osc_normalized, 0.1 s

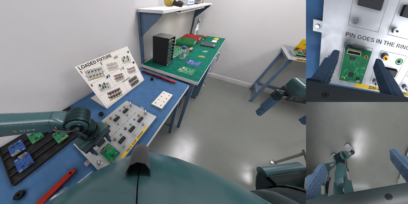R 266 -446 268, 0 0 -100, -39 -92 0, 110. L 314 202 64, 0 0 -100, 77 -64 -1, 61. Base. Camera 110 -9 536, 70 -7 -72, -10 -99 0

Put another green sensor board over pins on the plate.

[0.000, 0.000, 0.000, 0.000, 0.000, 0.000, -1.00, 0.106, 0.136, 0.027, 0.000, 0.000, 0.000, -0.11, 0.000, 0.000, 0.000]
